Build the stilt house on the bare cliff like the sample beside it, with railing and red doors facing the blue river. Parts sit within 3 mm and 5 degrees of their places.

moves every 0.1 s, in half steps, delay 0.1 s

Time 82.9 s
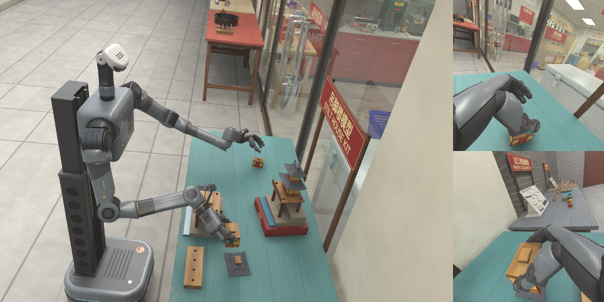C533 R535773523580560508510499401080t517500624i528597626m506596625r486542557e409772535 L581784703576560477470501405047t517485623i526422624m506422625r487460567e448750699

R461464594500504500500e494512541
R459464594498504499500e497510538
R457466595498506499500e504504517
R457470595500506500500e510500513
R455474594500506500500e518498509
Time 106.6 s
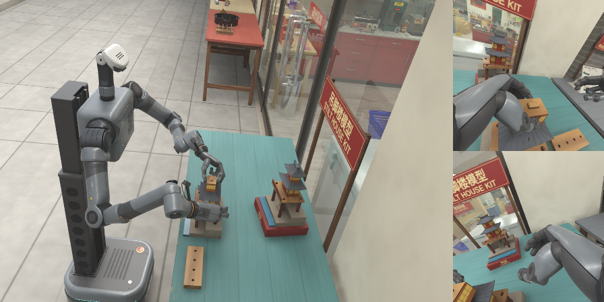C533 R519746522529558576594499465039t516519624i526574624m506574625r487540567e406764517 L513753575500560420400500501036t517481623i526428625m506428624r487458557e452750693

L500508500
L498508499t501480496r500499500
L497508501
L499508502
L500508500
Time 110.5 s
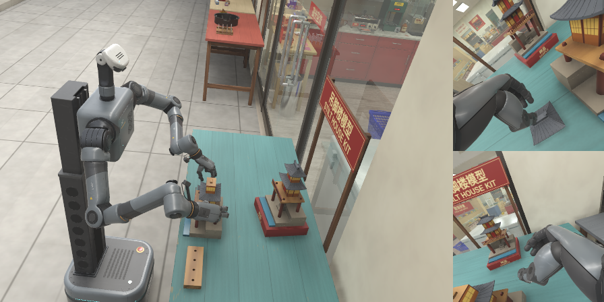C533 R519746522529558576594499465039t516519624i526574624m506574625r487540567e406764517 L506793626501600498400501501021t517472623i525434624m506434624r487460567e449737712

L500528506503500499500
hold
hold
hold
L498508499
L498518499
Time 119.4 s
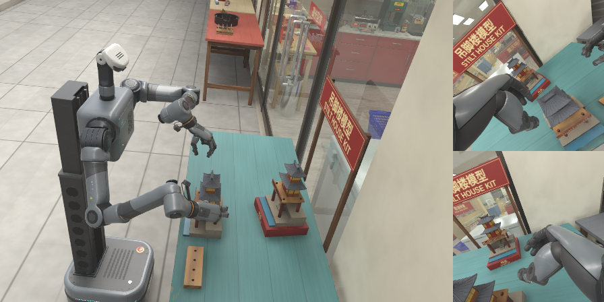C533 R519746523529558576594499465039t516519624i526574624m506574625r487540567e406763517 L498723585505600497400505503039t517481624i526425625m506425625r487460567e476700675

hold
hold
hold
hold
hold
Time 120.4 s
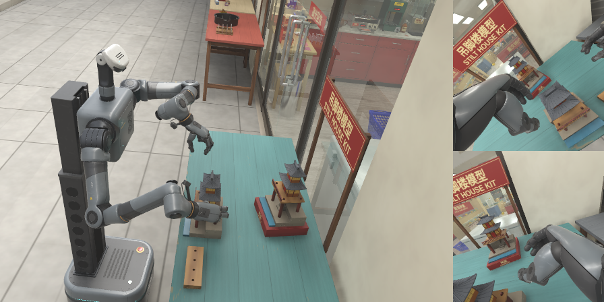C533 R519746522529558576594499465039t516519624i526574624m506574625r487540567e406764517 L495722587504600498400504503042t517482623i526424625m506424625r487460567e476695678

hold
hold
hold
hold
hold
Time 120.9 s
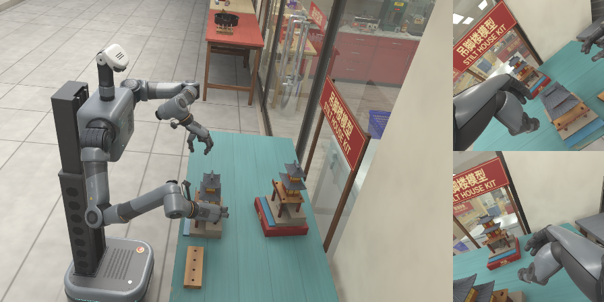C533 R519746522529558576594499465039t516519624i526574624m506574625r487540567e406764517 L495722587504600498400504503042t517482623i526424625m506424625r487460567e476695678

done
